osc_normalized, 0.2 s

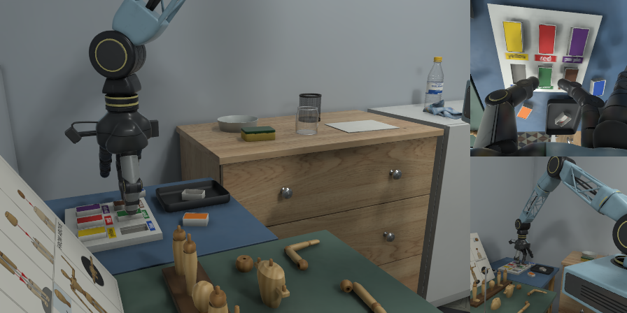R 820 -42 54, 4 -4 -100, 48 -88 5, 35, tips 0 -30 176, 30 125 157, 0 28 178, -30 125 157. Base. Camera 540 679 349, 9 -96 -28, -100 -9 -1

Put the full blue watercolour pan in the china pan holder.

[0.053, -0.206, 0.040, 0.069, -0.105, 0.087, 0.54, 0.000, 0.000, 0.000, 0.000, 0.000, 0.000, 0.000, 0.000, 0.000, 0.000, 0.000, 0.000, 0.000, 0.000, 0.000]
